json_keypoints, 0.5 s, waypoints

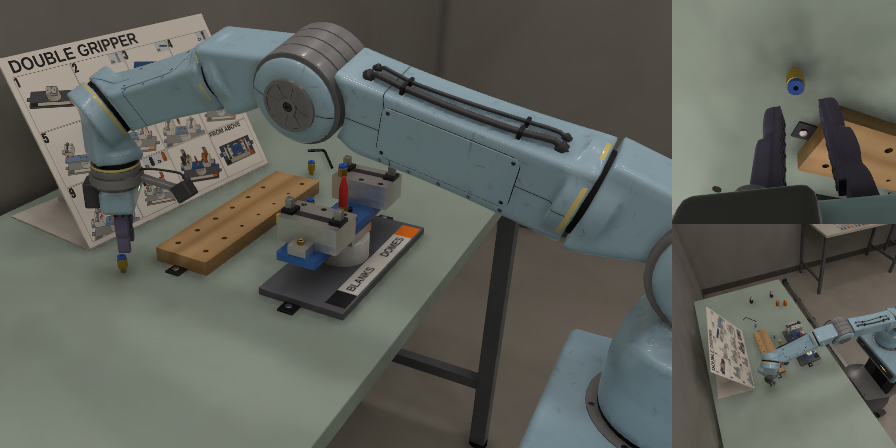R 770 -16 55, 0 0 -100, 56 -83 0, 23. Base. Camera 94 651 549, 41 -79 -45, -88 -47 2
{"arm": {"points": [769.8, -16.7, 174.6, 757.7, 1.8, 54.7, 782.1, -34.2, 54.6]}, "base": [0.0, 0.0, 0.000]}

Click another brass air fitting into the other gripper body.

{"arm": {"points": [777.9, -14.6, 151.1, 766.1, 4.1, 31.2, 790.3, -32.0, 31.1]}}
